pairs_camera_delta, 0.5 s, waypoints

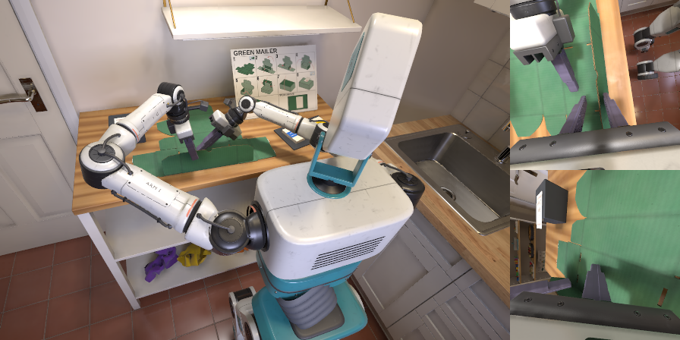R -215 -83 1111, -74 61 29, 59 37 72, 0. L -225 -67 1024, 7 59 80, 33 74 -58, 41. Base. Camera 767, 9 -70 -71

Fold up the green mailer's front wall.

R: position x=+0 y=+6 z=+3 rotation rx=-0.3 ry=+0.3 rz=-1.0 | L: position x=+10 y=+16 z=-4 rotation rx=+3.8 ry=-0.7 rz=+1.2 grip=-11 | base forward=+0 left=+0 turn_left=+0.0
